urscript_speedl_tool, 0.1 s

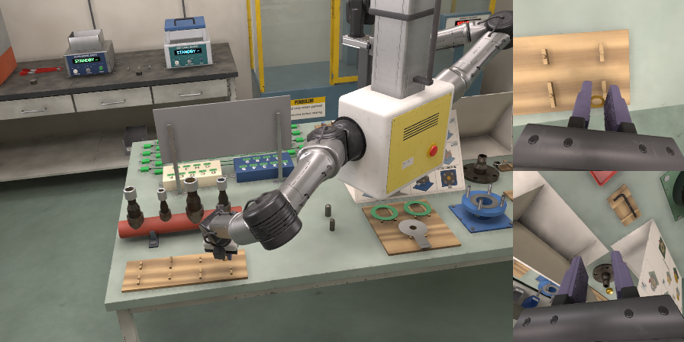R 514 734 1839, 0 100 0, 35 0 94, 34. L -151 965 1199, 3 90 44, 99 4 -15, 20. Base. Camera 1045, -3 50 87, 100 6 0

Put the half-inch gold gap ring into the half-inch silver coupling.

speedl(in_tool([0.000, 0.000, 0.000, 0.00, 0.00, 0.00]), a=5) # right
rq_move(164) # right
speedl(in_tool([0.176, -0.046, -0.036, -0.30, -0.27, 0.58]), a=5) # left
rq_move(210) # left
set_base([0.000, 0.000, 0.00])
